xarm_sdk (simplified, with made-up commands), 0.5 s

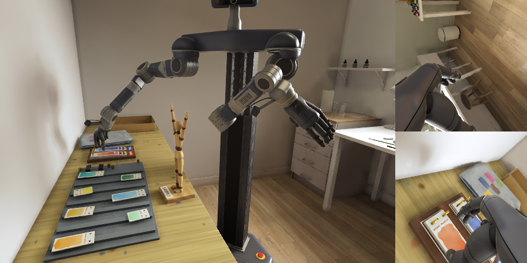R 176 -703 82, -2 -4 -100, -33 -94 5, 56, tips 15 11 124, 24 83 126, 6 82 126, -10 40 66, -21 39 60. L 200 342 316, -70 29 -65, -58 -76 29, 96, tips 15 12 123, 21 -106 124, 4 -106 125, -13 -107 122, -28 -104 102. Base. Camera 1055 358 533, -86 -44 -27, -46 89 1
right.set_servo_cartesian([176.0, -702.5, 82.5, 177.2, 0.1, -19.6])
right.set_gripper_position(499)
right.move_thumb(14.9, 11.1, 124.5)
right.move_index(23.8, 82.6, 125.8)
right.move_middle(6.4, 82.3, 125.6)
right.move_ring(-10.0, 40.3, 66.0)
right.move_little(-21.4, 39.2, 59.6)
left.set_servo_cartesian([199.8, 341.6, 315.9, 156.0, 44.5, -54.8])
left.set_gripper_position(850)
left.move_thumb(15.0, 12.0, 123.1)
left.move_index(21.1, -105.7, 124.2)
left.move_middle(4.0, -106.2, 125.3)
left.move_ring(-12.5, -106.9, 121.5)
left.move_little(-28.2, -104.4, 102.2)
base.move(0.0, 0.0, 0.0)

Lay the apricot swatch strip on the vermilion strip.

right.set_servo_cartesian([270.9, -611.8, 81.6, 177.6, -0.1, 18.2])
right.set_gripper_position(500)
right.move_thumb(14.9, 10.5, 124.5)
right.move_index(23.8, 82.5, 125.8)
right.move_middle(6.4, 82.0, 125.6)
right.move_ring(-10.1, 40.4, 66.1)
right.move_little(-21.5, 39.1, 59.1)
left.set_servo_cartesian([199.5, 341.4, 316.1, 156.0, 44.5, -54.7])
base.move(-0.1, -0.1, 0.0)
